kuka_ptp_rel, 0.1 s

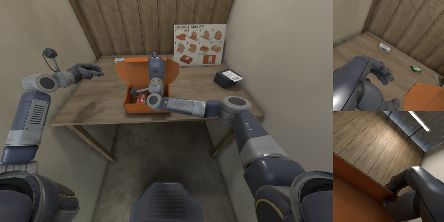R joints 3 75 -93 73 -43 -76 105, 670 64 228, 98 1 -18, 18 0 98, 0, tips 16 45 121, 23 59 125, 8 58 126, -9 40 60, -21 40 55. L joints 67 63 -56 86 72 -49 60, 633 347 189, 54 -73 -42, -81 -59 0, 35, tips 15 -22 124, 24 -72 125, 6 -72 125, -10 -40 66, -21 -39 59. Torso joints 420. Base. Head 0 50. Camera 109 1 497, 64 0 -77, 0 -100 0

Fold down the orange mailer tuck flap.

R: PTP_REL {A1 -0.78, A2 -1.06, A3 -1.24, A4 -2.36, A5 -3.32, A6 -1.35, A7 2.74}
R: SET_little({little_x -0.6, little_y 0.6, little_z -1.3})
L: GRIP(35.4)
